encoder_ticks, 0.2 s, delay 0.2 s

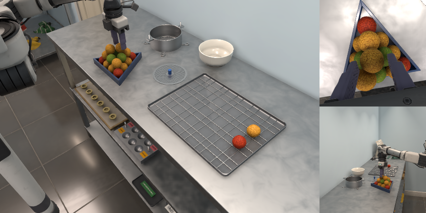R joints -73 91 83 114 87 96 146, 673 121 951, 1 1 -100, -14 -99 -1, 47. Torso joints 643. Base. Camera 116 -661 1495, 50 52 -69, 68 -73 -6
1223,3084,2991,3348,3034,3139,3714,47,643,0,0,2048

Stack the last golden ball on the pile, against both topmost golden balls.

1322,3119,2969,3370,2991,3143,3503,47,643,0,0,2048
